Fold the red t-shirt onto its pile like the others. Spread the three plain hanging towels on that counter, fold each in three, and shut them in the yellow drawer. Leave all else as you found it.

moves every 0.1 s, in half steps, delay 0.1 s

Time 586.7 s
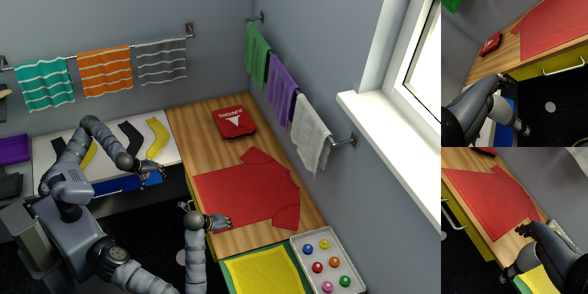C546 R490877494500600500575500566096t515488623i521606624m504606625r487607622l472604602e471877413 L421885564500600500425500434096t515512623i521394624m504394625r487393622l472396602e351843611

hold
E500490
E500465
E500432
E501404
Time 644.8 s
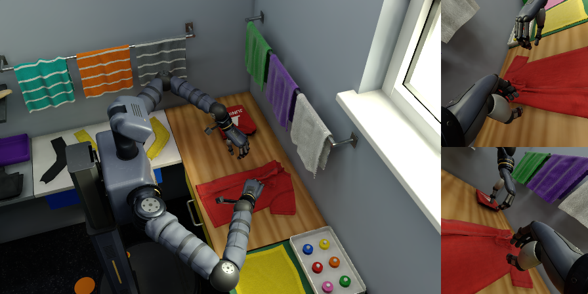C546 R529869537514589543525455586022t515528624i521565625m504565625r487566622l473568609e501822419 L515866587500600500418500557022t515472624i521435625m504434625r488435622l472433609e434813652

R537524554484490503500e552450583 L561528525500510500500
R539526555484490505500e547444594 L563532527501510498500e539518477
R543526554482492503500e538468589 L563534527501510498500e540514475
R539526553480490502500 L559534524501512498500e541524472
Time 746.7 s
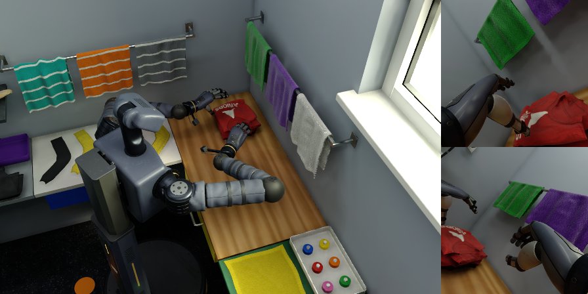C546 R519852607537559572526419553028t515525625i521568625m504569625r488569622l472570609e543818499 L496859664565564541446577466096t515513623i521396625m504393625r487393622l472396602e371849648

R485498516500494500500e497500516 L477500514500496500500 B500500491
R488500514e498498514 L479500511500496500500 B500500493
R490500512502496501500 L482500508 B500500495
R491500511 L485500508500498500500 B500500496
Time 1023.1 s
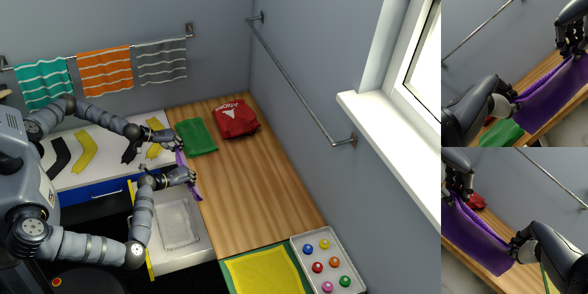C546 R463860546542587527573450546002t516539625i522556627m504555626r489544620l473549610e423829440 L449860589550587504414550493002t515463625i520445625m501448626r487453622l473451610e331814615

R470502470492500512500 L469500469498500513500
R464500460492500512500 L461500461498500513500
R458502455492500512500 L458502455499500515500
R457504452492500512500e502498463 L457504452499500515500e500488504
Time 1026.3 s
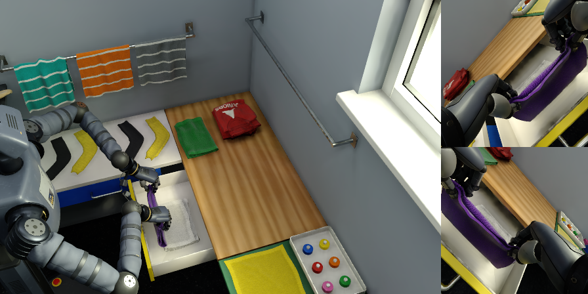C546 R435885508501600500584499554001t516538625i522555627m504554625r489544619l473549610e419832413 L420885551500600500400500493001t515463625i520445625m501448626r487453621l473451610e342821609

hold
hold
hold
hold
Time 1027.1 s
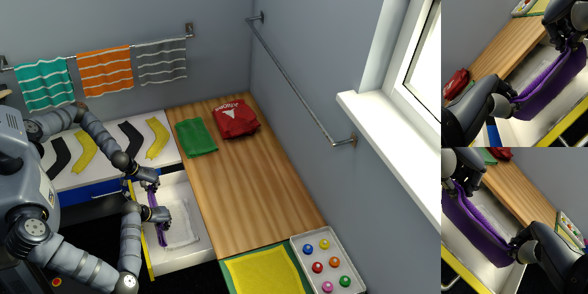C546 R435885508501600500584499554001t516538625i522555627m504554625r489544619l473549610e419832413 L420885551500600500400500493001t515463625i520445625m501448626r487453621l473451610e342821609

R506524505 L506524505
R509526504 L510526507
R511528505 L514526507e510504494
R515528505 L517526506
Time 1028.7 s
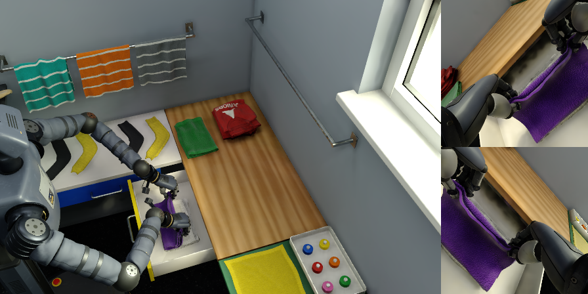C546 R453906515500600500584500554001t516538625i522554627m503553625r489544619l473549610e418836424 L439906558500600500400500492001t515463625i520445625m501448626r487453621l473451610e353829599

R503500499
hold
R504502500 L502502501
R510510503497500501500 L510510503
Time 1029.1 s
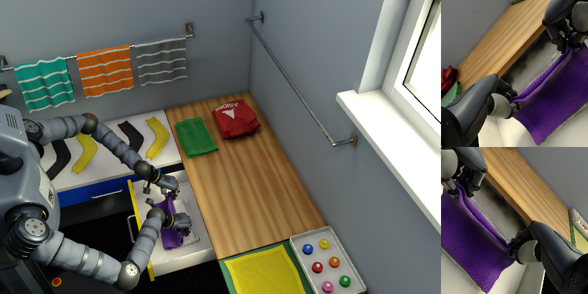C546 R454907515500600500584500554001t516538625i522554627m503553625r489544619l473549610e418836425 L440907558500600500400500492001t515463625i520445625m501448626r487453621l473451610e353829599

R518518504 L516518503499500502500
R523524507 L522526506
R526530506499500502500 L523528507499500502500
R523530507498500504500 L522530506500500504500
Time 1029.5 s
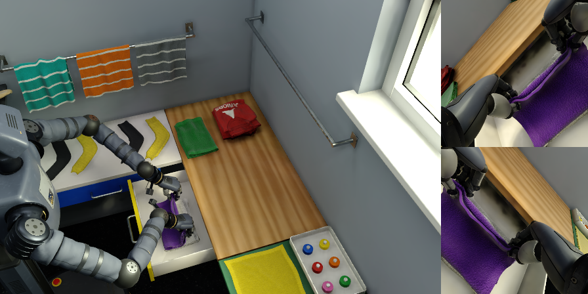C546 R457910516499600499584501554001t516538625i522554627m503553625r489544619l473549610e418837428 L443910559499600500400499492001t515463625i520445625m501448626r487453621l473451610e356830597

R519526507496502503500t505544475 L520526505500498504500
R515522505496502503500 L515522505e520500486
R512516504 L510516503501500503500e517498488
R505508503 L505508503
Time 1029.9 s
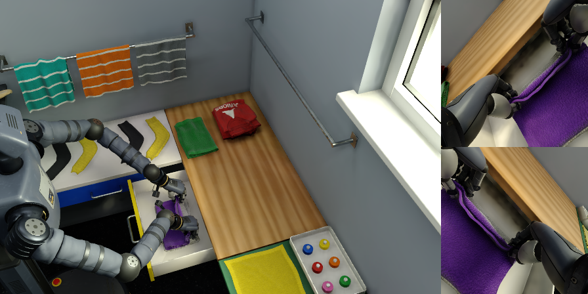C546 R461916517496600497585505553001t516538625i522554627m503553625r489544619l473549610e418838434 L447916560496600499400496492001t515463625i520445625m501448626r487453621l473451610e360831593

hold
hold
hold
R503500499t504539479i497478490m501491495r499503501l499502500 L502500501t504464481i499519491m504510494r500497501l499498500
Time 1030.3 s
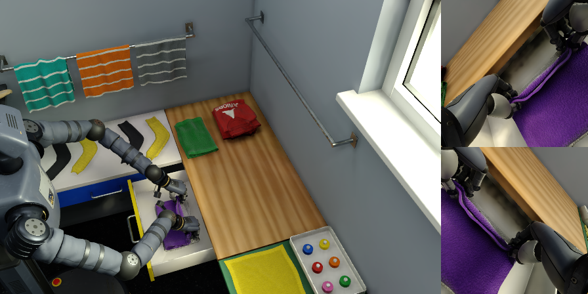C546 R461917518496600497585505553001t516538625i522554627m503553625r489544619l473549610e417838435 L447917560495600500400495492001t515463625i520445625m501448626r487453621l473451610e361831592

R506500501500498500500t501516492i498496497m501504498r499512502l497513501 L504498502t502485493i500503497m503497498r500492501l497487501
R505496503t499488499i499515500m501516500r499523503l499525501 L506494501t499511499i499485500m500479501r498473502l498474501
R505492503t499479499i500516498m501520500r500525501l501525499 L506492501498500499500t497521500i497479500m500477500r499471501l501474499
R504490502503500499500t499476500i500520498m500518500r500516500 L505490503499500497500t498524501i498480500m501481499r501482499
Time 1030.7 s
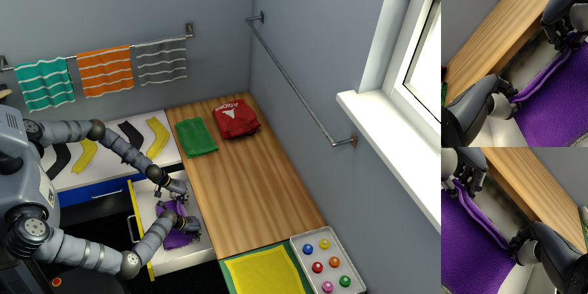C546 R462917518496600497584505554008t515537624i521559626m504560625r488557622l470563611e418837435 L448917560495600500400495492008t517463623i522440625m504440626r487442623l470437611e362831591

R502488501t500486500i500512499m500510500r500510499l501507499 L504488502t499514501i499490500m501493499r502493498
R500484500503500495500t500496500i500505500m500503500r500506500 L500484500501502494500t500504500i500498500
R500480500504500491500 L498480499501502489500t500499500l500499500
R498476499507500490500t500501500 L498476499501500489500
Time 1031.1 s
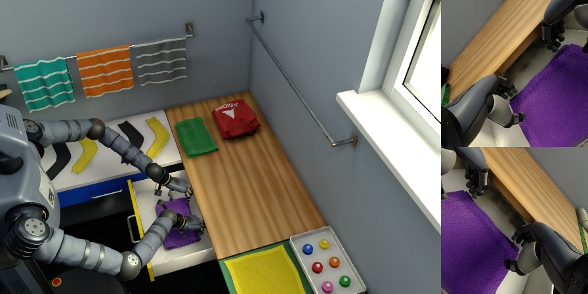C546 R463914518498600499584502554047t515515624i521578625m504577625r488575621l472579609e418837434 L449914561498600500400498492047t515485625i521422625m504423625r488423622l472421609e361830593

R498470499507500490500t500501500 L497472501501500489500
R495468497507500490500e504494473 L493468501502500487500
R490466497508500488500 L488464501500500487500
R484462497508500488500 L484462501500500487500
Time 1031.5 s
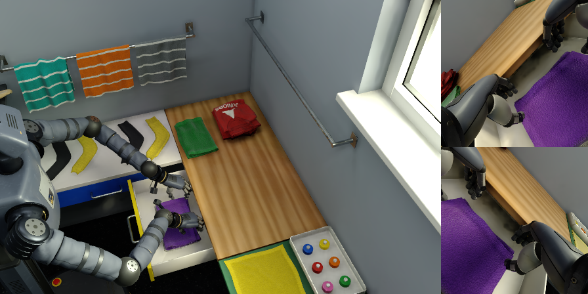C546 R463908518506600504584493554045t515516624i521577625m504577625r488577622l472579609e418837428 L448908561507600501401507492045t515483624i521423625m504423625r488422622l472421609e356830596

R479462497507500490500 L479464503502500487500
R481464497504500491500 L479466503501500489500
R486470497504500493500 L481470502500500491500e475490519
R491484500 L490482502
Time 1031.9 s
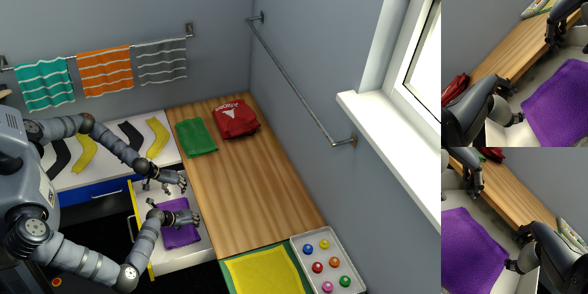C546 R459900517514599509583483553045t515517624i521577625m504577625r488577622l472579609e417837422 L445900561517599501402517493045t515483624i521423625m504423625r488422622l472421609e348830601

hold
L500500500500500500500
hold
L500500500
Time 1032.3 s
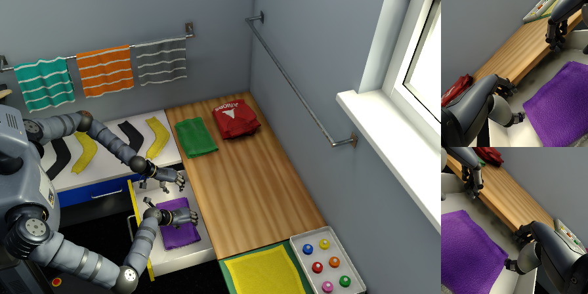C546 R458898517516598510583482553045t515517624i521577625m504577625r488577622l472579609e417837421 L443897562519598501402519492045t515483624i521423625m504423625r488422622l472421609e347829602

R498498499t500496500i500504500m500505500r500505500l500505500 Lt500496500i500504500m500505500r500504500l500505500
R500494496501500498500t500487500i500513500m500513500r500514500l500512499 L499494502t500495500i500505500r500505500
R502490492t500483500i500516500m500517500r500517500l500515497 L499488506501498498500t500495500i500505500m500505500r500505500l500505500
R502488492502500496500i500512500m500512500 L497482510t500496500i500505500m500505500r500505500l500505500
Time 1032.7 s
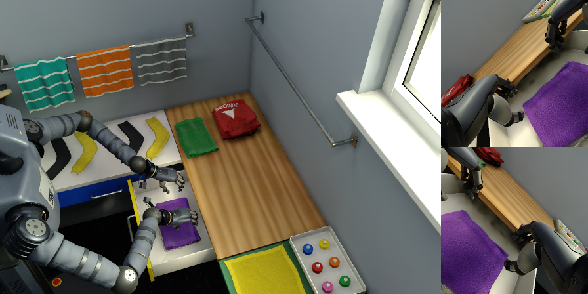C546 R458897517516598510583481553056t515512624i521582625m504582625r488583622l472586609e417837421 L443897562519598501402519492039t515480625i521426625m504427625r488425622l472425609e347828603

R502484492t500494500 L496482512499498497500t500496500i500505500m500505500r500505500l500505500
R501484489502500496500l500501500 L498480513500498496500t500496500i500505500m500505500r500505500l500505500
R503482490 L497480514t500495500i500505500m500505500r500505500l500505500
R504484488504500497500 L498480517501498498500t500495500i500505500m500505500r500505500l500505500
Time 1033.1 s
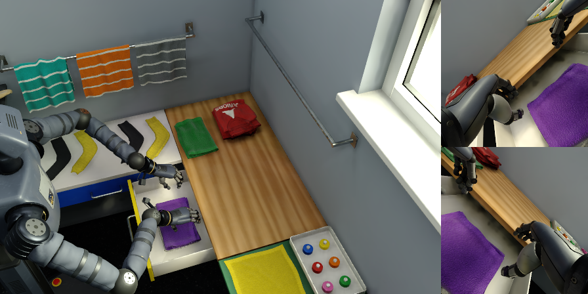C546 R459894515519598511582478553080t515499624i521594625m504594625r488595622l472596607e417836418 L443893564521598502403521491028t515475625i521432625m504433625r488432622l472431609e345827604

R504482488504500497500 L500478518500496496500t500495500i500505500m500505500r500506500l500505500
R503482486502500496500 L501478521500496496500t500495500i500505500m500506500r500506500l501505500
R502480487503500495500 L499480524502498496500t500495500i500505500m500506500r500506500l501505500
R504484487e503490481 L500482527502498496500t500495500i500505500l500504500
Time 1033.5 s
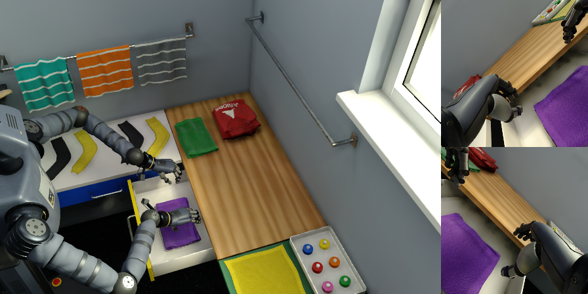C546 R460890512521597513582475552080t515499624i521594625m504594625r488595622l472595607e417835414 L443888568523597503404524489015t515469625i521439626m504439626r488439622l472437609e342825607

R504486487502500496500e503490481 L502484528500496496500t500495500
R505488485503500495500e498494481 L505484531500496496500t500491497i500505498m500503498l500501500
R503492484504500496500e496496480 L505488536500496496500t500498500i500501500m500501500
R503492484504500497500 L508490542500496496500
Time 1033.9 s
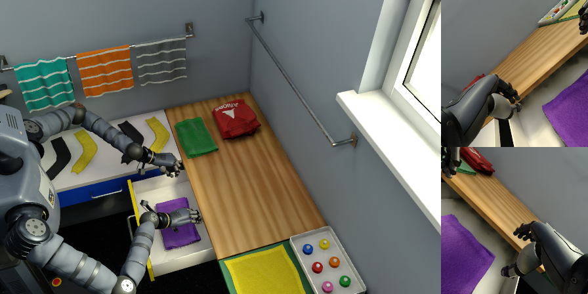C546 R461887509524596515581471552080t515499624i521594625m504594625r488595622l472595607e417834410 L444884575526596504405527486003t515462624i521444625m504444625r488443622l472441609e340823609

R504492482502500496500 L516492550502494496500m500499501
R506492483502500496500 L525492562502492496500
R506496483502500496500 L533492570502494496500e513482504
R508496484502500496500 L540492578502494496500
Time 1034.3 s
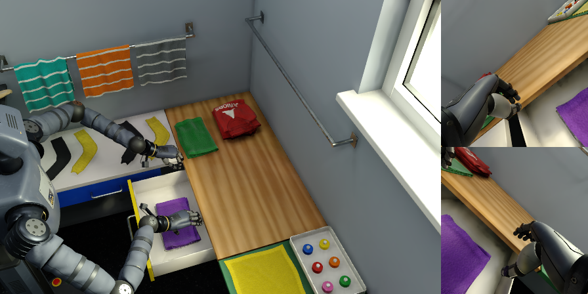C546 R462885506527595517580468551080t515499624i521594625m504594625r488595622l472595607e416833406 L447882586529596506406530482004t515463625i521444626m504444626r488443622l472441609e339821610

R508494484503500495500 L543494579499492497500
R508494484 L545494580499492497500
R506494483504500497500 L546494578502494496500
R508494484504500497500 L544496573502494496500
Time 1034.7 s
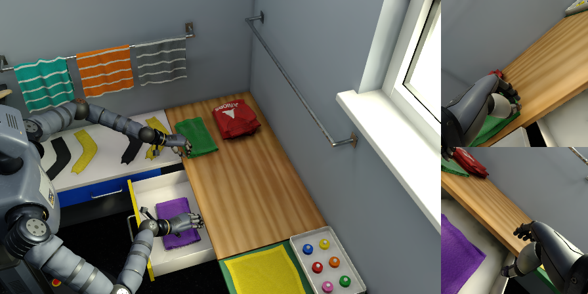C546 R464884502530594518579465550080t515499624i521594625m504594625r488595622l472595607e415832402 L457881604531595507408532478004t515463625i521444626m504444626r488443622l472441609e344817610

R509496482502500496500 L542496565502492496500
R509496482503500495500 L535496555502492496500
R508496484 L529498545502494496500
R510496485502500496500 L521500530502494496500
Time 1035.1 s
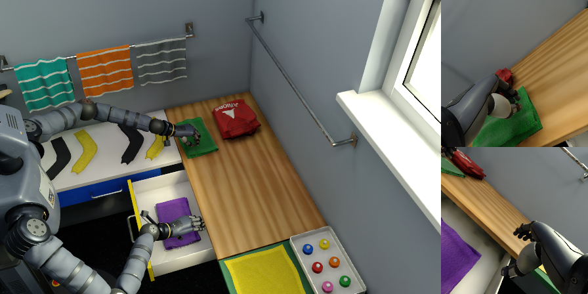C546 R466882498533592520578461550080t515499624i521594625m504594625r488595622l472595607e414832398 L466880619533594510410534473004t515463625i521444626m504444626r488443622l472441609e353816606

R509496487502500496500 L515500519
R507498486502500496500 L511506514
R509498487504500497500 L510510512
R509498487504500497500 L507516508
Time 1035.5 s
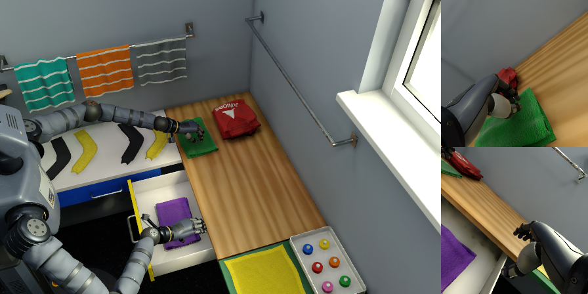C546 R468882495535591522577459549080t515499624i521594625m504594625r488595622l472595607e413831395 L470881624534593511411536471004t515463625i521444626m504444626r488443622l472441609e358815604

R509498487502500496500 L507516508
R509498487502500496500 L505520507
R508500488 L505520507
R507500490501500498500 L504522504
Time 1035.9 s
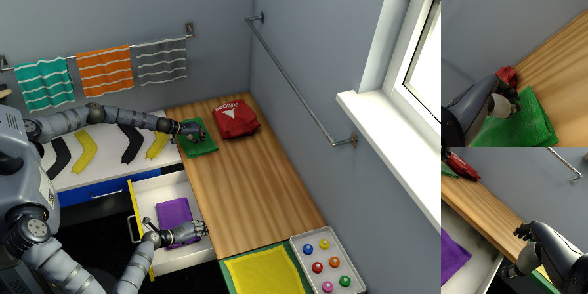C546 R470881492537590524576456548080t515499624i521594625m504594625r488595622l472595607e411831393 L471885626534593511411536471004t515463625i521444626m504444626r488443622l472441609e362816601

R508500488502500496500 L504522504
R507500490e499494493 L504522502
R506500492501500498500 L502520501
R506498492501500498500 L500518500
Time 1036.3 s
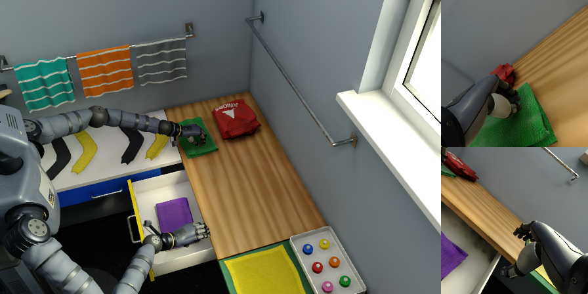C546 R471881490539589524575454548080t515499624i521594625m504594625r488595622l472595607e411830391 L472890627534593511411536471004t515463625i521444626m504444626r488443622l472441609e366818597

R504500491501500498500 L499516502
L499510502
hold
L500502500t499501500
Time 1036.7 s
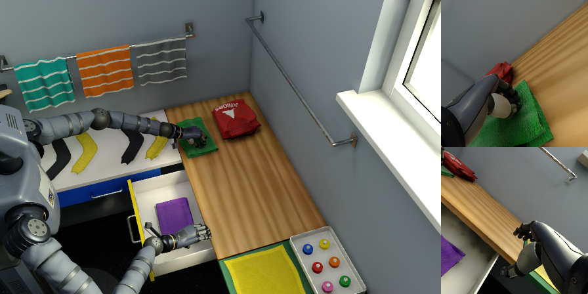C546 R473881488540588525574453548080t515499624i521594625m504594625r488595622l472595607e410830390 L472893627534593511411536471003t516462625i521444626m504444626r488443622l472441609e368818595

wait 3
L500502500
L501504498500498500500t499501500
L502504496
L502504492
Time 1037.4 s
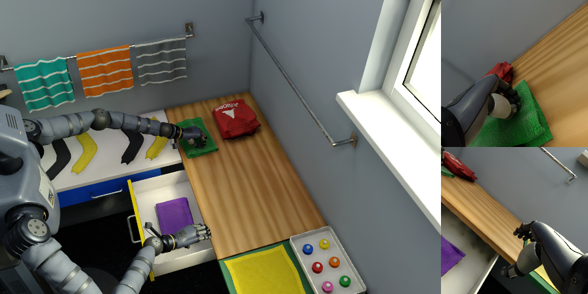C546 R473881489540588525574453548080t515499624i521594625m504594625r488595622l472595607e410830390 L473893627534593511411536470003t515462624i521444626m504444626r488443622l472441609e368819595

L504504482
L506504474t501502501
L509502464
L510502456t502503501
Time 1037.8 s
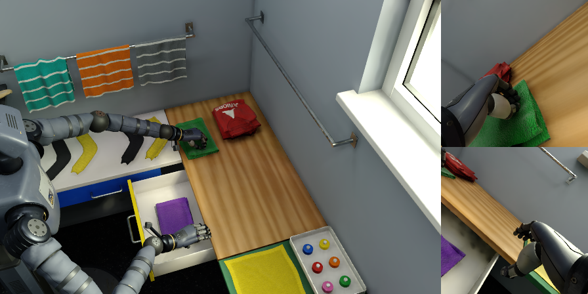C546 R473881489540588525574453548080t515499624i521594625m504594625r488595622l472595607e410830390 L473893624534593512411536470002t513461624i521444626m504444626r488443622l472441609e366822594

L516502445
L518502437t503504501
L518502431e502522483
L519502429e505520480
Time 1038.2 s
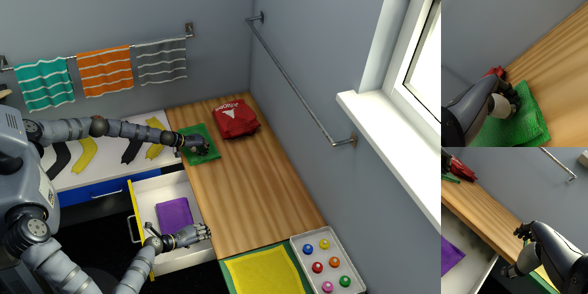C546 R472881489540588525574453548080t515499624i521594625m504594625r488595622l472595607e410830390 L476893613534593512411536470003t514462624i521444626m504444626r488443622l472441609e364827592

L520502427t503504501e510520476
L518502431e511518474
L518502435e513514473
L518504437e514512471
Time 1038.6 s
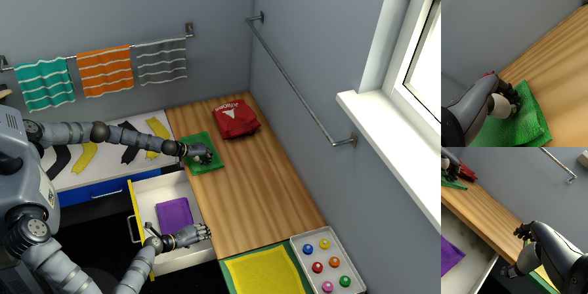C546 R473881489540588525574453548080t515499624i521594625m504594625r488595622l472595607e410830390 L480893598534593512411536470004t515463624i521444626m504444626r488443622l472441609e366831587

L518504437e516512472
L517502439e516510472
L518502440e518510469
L518504442e519508467
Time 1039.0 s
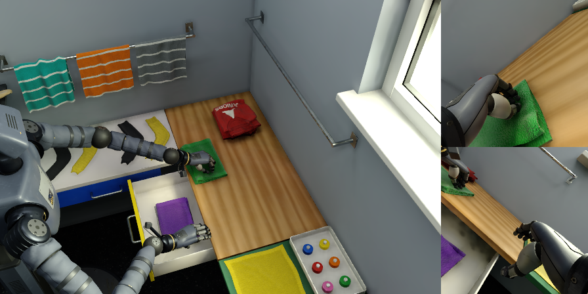C546 R472881489540588525574453548080t515499624i521594625m504594625r488595622l472595607e410830390 L484893585534593512411536470004t515463624i521444626m504444626r488443622l472441609e369833582

L517504444t502502501e518506469
L516502445
L517502448
L515502452
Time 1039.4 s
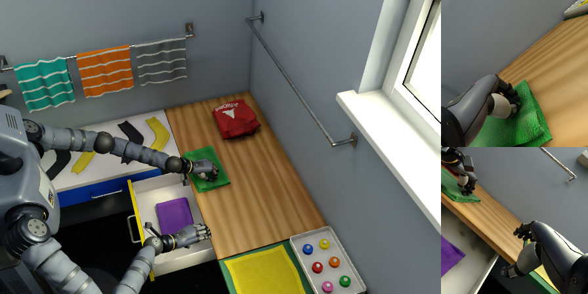C546 R472881489540588525574453548080t515499624i521594625m504594625r488595622l472595607e410830390 L487893573534593512411536470004t515462624i521444626m504444626r488443622l472441609e373835575

L513502455
L514504458
L512504461
L511502463
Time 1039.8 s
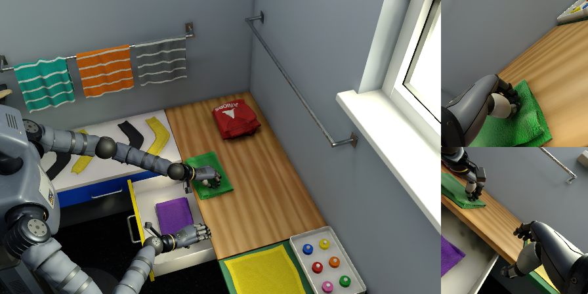C546 R472881489540588525574453548080t515499624i521594625m504594625r488595622l472595607e410830390 L490893564534593512411536470003t515462624i521444626m504444626r488443622l472441609e377835569

L511502468
L510502471t501503501
L506502483
hold
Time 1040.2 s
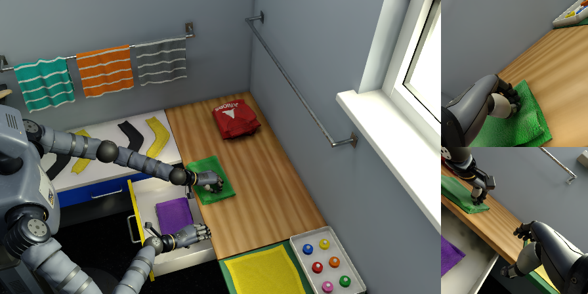C546 R473881489540588525574453548080t515499624i521594625m504594625r488595622l472595607e410830390 L493893557534593512411536470003t515462625i521444626m504444626r488443622l472441609e379835563

hold
L496488500499502497500
L494472499
L492466503501502498500
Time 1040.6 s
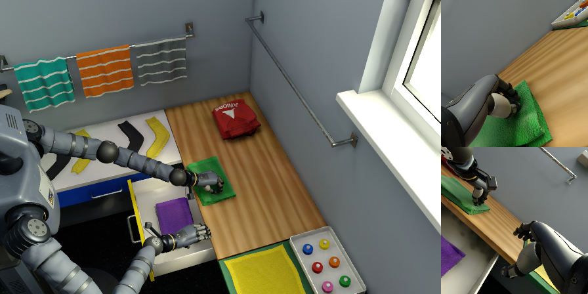C546 R473881489540588525574453548080t515499624i521594625m504594625r488595622l472595607e410830390 L493892556534593511412536471004t515463625i521444626m504444626r488443622l472441609e379835564

L495466502499504497500t499499500e492492530
L496480503499502497500t499498499e497492521
L499492502
hold
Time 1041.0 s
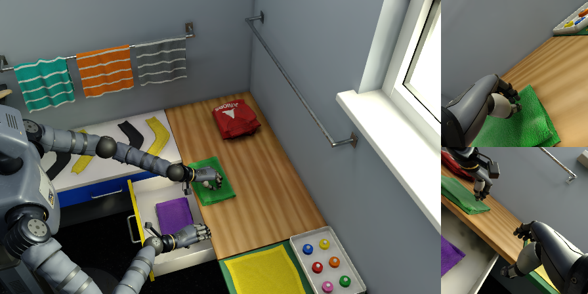C546 R472881489540588525574453548080t515499624i521594625m504594625r488595622l472595607e410830390 L491885557536593511412538472005t515464625i521444626m504444626r488443622l472441609e377835570

hold
R498500508 L488494512500502500500t500504500i500496500m500496500r500497500l500496500
R497500516 L475488528501504498500t500512500i500488500m500488500r500488500l500489500
R496498522 L466486541501506498500t500520500i500482500m500485500r500485500l500482500
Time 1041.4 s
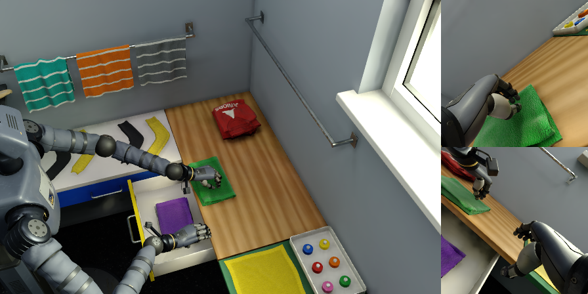C546 R472881490540588525574453548080t515499624i521594625m504594625r488595622l472595607e410830391 L490884558537592511412538473008t515465624i521442626m504441626r488441622l472439609e376835571

R496498527 L463484544501508498500t500524500i500477500m500476500r500481500l498478501
R495500533 L460482545501508498500t500526500i500474500m500475500r500479501l500477498
R495502538 L456484545501508498500t500519500i500481500m500480500r500484501l501484497
R494502544 L454486544502508496500m500489499r500486499l501491497
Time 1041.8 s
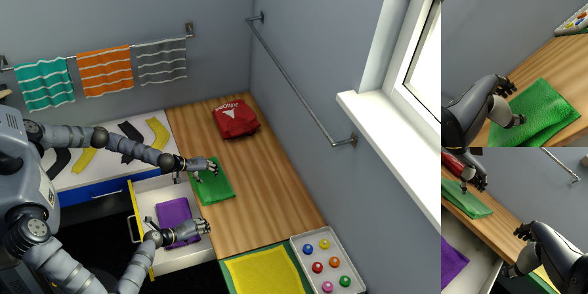C546 R471881496540588525574453548080t515499624i521594625m504594625r488595622l472595607e412833395 L481881568539592509411540478067t515494625i521412626m504413626r488416623l472410609e367835584

R492502547e511510541 L454490544500510496500e448484555
R491502554e513510546 L454494544499510497500
R494502557e511514550 L454496540501508498500
R492502561e508516555 L455502533501506498500
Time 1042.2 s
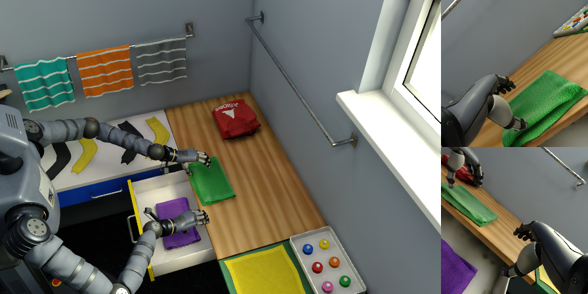C546 R470882508540588525574453548080t515499624i521594625m504594625r488595622l472595607e414835405 L471879578542591507411542485080t515501625i521406626m504406625r488405622l472406607e355832596

R491502564e507514559 L457502532500506496500
R491504567e505514563 L459506529499506497500
R492504570e503514566 L461510525501504498500
R492504570e502510568 L463512522501504498500
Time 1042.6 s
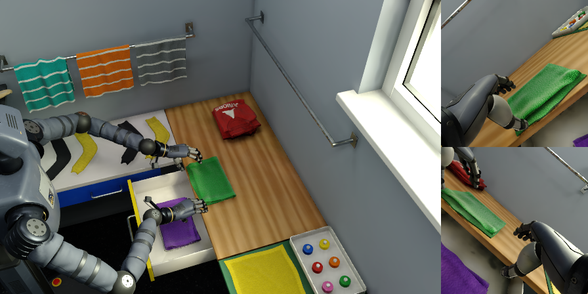C546 R468883522540588525574453548080t515499624i521594625m504594625r488595622l472595607e415839418 L461880584544590506411544489080t515501625i521406626m504405625r488405622l472406607e345830602

R493504568e499508566 L466512519499504497500
R492506565502502501500e495506564 L471512514499504497500
R492506561 L472514511501504498500
R494504553 L479514507501504498500
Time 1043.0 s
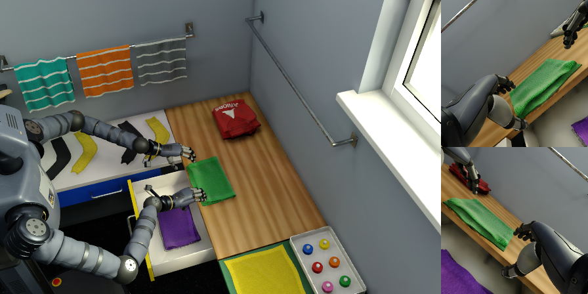C546 R467884537539588525575453547080t515499624i521594625m504594625r488595622l472595607e415840433 L454882588546589504412546492080t515501625i521406626m504405625r488405622l472406607e337830605

R496502545 L484512505
R497502525 L490508502
R499500506
hold
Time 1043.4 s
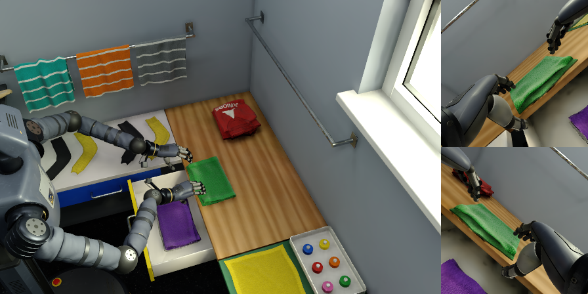C546 R466885545540588525575453547080t515499624i521594625m504594625r488595622l472595607e414841442 L451885589547588504412547493080t515501625i521406626m504405625r488405622l472406607e333831606

hold
R508506502 L505506503
R515514505 L512514504
R519520507501498498500 L516522503499500497500
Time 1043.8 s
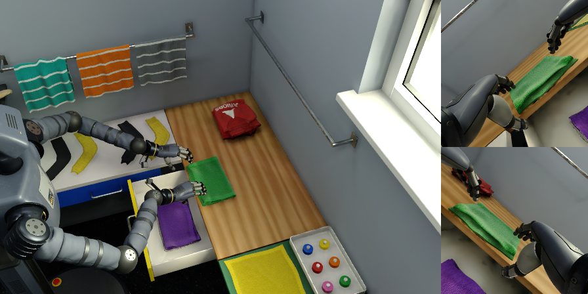C546 R467885545540588525575453547080t515499624i521594625m504594625r488595622l472595607e414841443 L452885589547588504412547493080t515501625i521406626m504405625r488405622l472406607e333832605

R522524506 L518524504
R520526505 L513526504
R513526504501500498500 L512524504501502498500
R508526502 L508526502
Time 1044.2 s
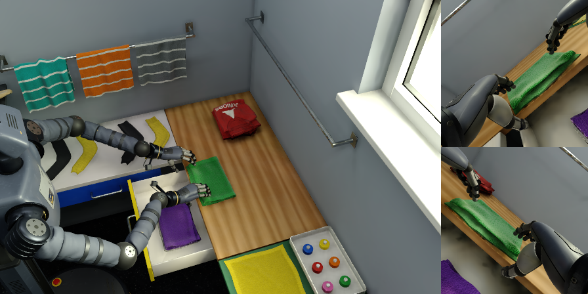C546 R472891547540588526574452547080t515499624i521594625m504594625r488595622l472595607e412841446 L456891590548588503412548493080t515501625i521406626m504405625r488405622l472406607e336835602

R504526500 L504526502501500498500
R500524500e496502509 L500526500
R500522500 L498522499
R500518500 L500518500
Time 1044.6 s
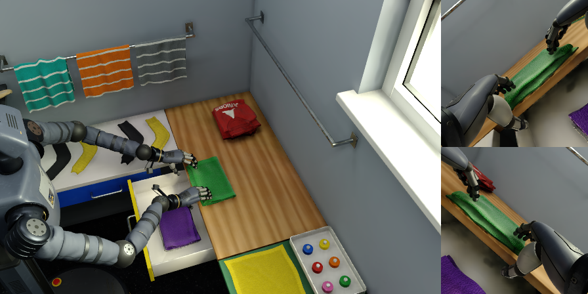C546 R472896547541588526574452547080t515499624i521594625m504594625r488595622l472595607e411843449 L456897591549587504413549494080t515501625i521406626m504405625r488405622l472406607e337840598

R498516499 L500514500
hold
hold
hold
hold
